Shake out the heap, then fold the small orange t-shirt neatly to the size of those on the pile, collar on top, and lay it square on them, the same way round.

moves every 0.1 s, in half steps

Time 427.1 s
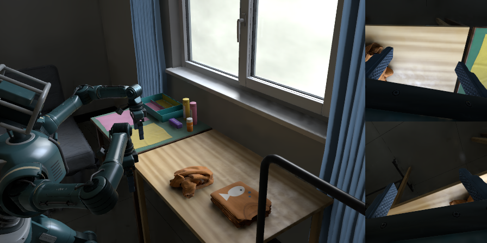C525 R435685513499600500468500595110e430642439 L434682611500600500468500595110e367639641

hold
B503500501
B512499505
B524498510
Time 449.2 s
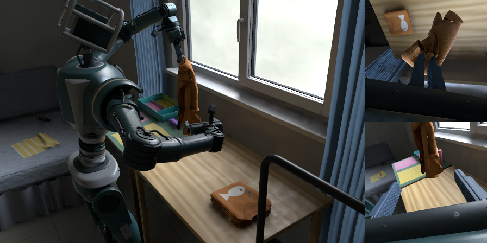C525 R505635535485515598599500515090e465602430 L491594609521596482486521597007e423568659

R500516506509498503460 L500490494494484504500
R497516508511498504500 L498488493494482504500
R497518509512496502500 L496486492494480504500
R497522509515496501500 L496486492494476504500
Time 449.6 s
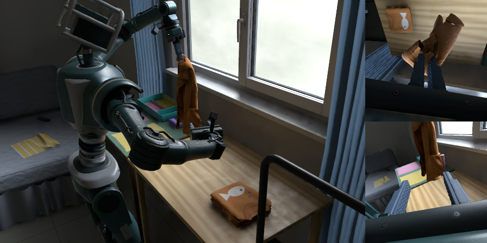C525 R505639537483506598599501517054e470603432 L490591607520596481474524593007e423567658

R498524512514498503500 L496484492492474506500
R497526516516498503500 L497484490491472507500
R496524518516496503500 L495482490492472506500
R496524518516496503500 L495484490492472506500e492482493
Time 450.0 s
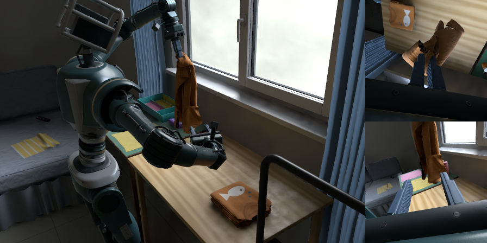C525 R504644540481495598598501519050e478605436 L490588605520596479455528585007e423565657

R495524520516498503500 L495484490492472506500
R495522521516498503500 L497484490492472506500
R496522522516496503500 L497482490492474506500
R496520522516496503500e541522535 L497482490491472507500
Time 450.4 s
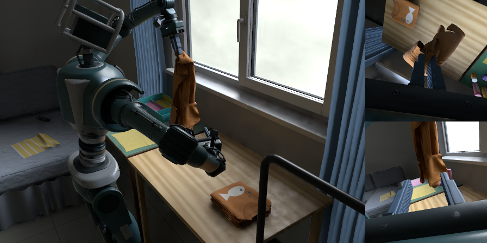C525 R504649544479483596598501521050e488607443 L489585603520595477438531572007e422561655

R494520523516496503500 L497482490491472507500
R494520523516496503500 L495484490494472506500
R496518524516498503500 L494484492494472506500
R496518524516498503500 L496484492492472506500
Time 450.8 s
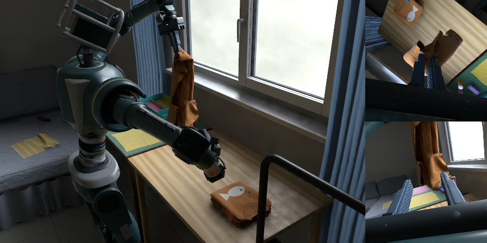C525 R503653549478471593597501524050e496613451 L488581601520595476423531556007e421559654

R493518525516496503500 L497482490492472506500
R493516525516496503500e519542536 L497484490492472506500
R495516526516496503500 L497484490491472507500
R495516526516498503500 L497484490491472507500
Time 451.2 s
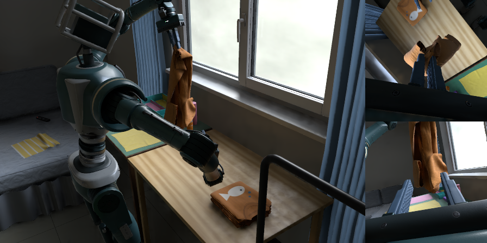C525 R501656554476460588596500526050e501621459 L487578599521594475412530537007e420556652

R494514528516498503500 L497482490494474506500
R494514530515498505500 L497482490494472506500e489482488
R493514532515496505500 L495482490492472506500
R492514533515496505500 L495484490492472506500
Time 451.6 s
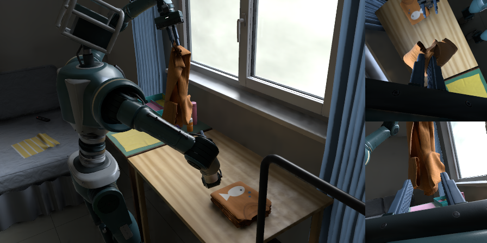C525 R500659560476449583596500528050e503630468 L487574597522594474405527517007e419553650

R494512536515498505500 L497484490492472506500
R493514538515498505500 L499484491492472506500
R493514538515496505500 L497482490492474506500
R492512540515496505500 L497482490492474506500
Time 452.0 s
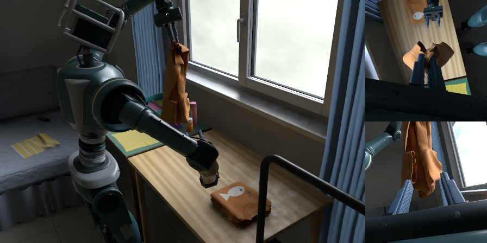C525 R499662568476439576595500531050e504639478 L486570595524593473403523496007e417551649

R491510543515498505500 L497484490491472507500
R493510544516498503500 L496484492494472506500
R493510544516498503500 L496484492494474506500
R492510542515498505500e476546549 L496484492494474506500e489484488
